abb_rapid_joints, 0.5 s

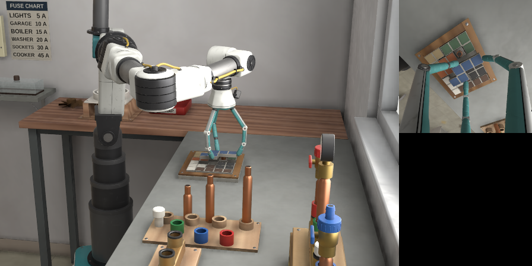R joints 77 83 -71 128 -91 93 -55, 346 -314 57, 0 -1 -100, 17 -98 1, 71, tips 0 -26 200, 46 27 200, -39 24 200. Torso joints 316. Base. Camera -22 -1926 645, 17 94 -30, 98 -18 0
MoveAbsJ [77.1,83.1,-71.2,128.2,-90.8,93.4,-55.3], vmax, fine, tool0;
g_MoveTo 71.2;
Set_thumb [0.0,-26.5,200.0];
Set_index [46.4,26.7,199.6];
Set_middle [-39.2,24.1,199.6];
Set_torso [315.5];
Set_base [0.0,0.0,0.0];

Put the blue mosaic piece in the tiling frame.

MoveAbsJ [77.2,83.1,-73.8,128.7,-91.9,91.2,-55.2], vmax, fine, tool0;
g_MoveTo 56.2;
Set_thumb [0.0,-19.1,198.3];
Set_index [39.4,21.7,199.4];
Set_middle [-32.6,18.4,198.6];
Set_base [0.1,0.0,0.0];
